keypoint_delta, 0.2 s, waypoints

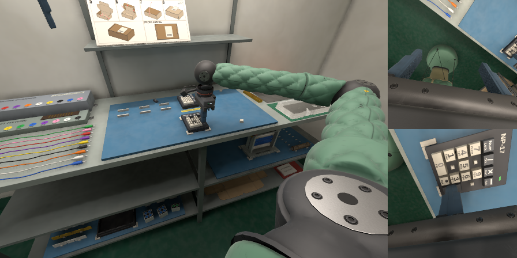R 44 406 616, -1 100 0, -32 0 95, 0. L -352 25 376, 0 100 0, 77 0 64, 110. Base. Camera 462, 0 60 80, 100 0 0

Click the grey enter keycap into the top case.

R500515499500499500500499500 L500500500 B500500500
